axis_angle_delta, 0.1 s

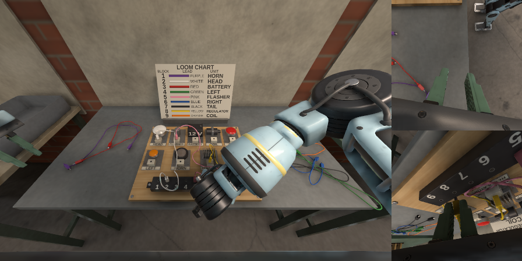R 398 -98 81, 53 -31 -79, 51 86 0, 11. L 389 468 233, -7 -29 -95, -96 26 -1, 28. Base. Head 0 45. Camera 183 0 542, 71 0 -70, 0 -100 0

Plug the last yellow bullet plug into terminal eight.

right position: 0.0 -0.1 -1.1; gripper: 0.0
left position: 0.0 0.0 0.0
base: 0.0 0.0 0.0
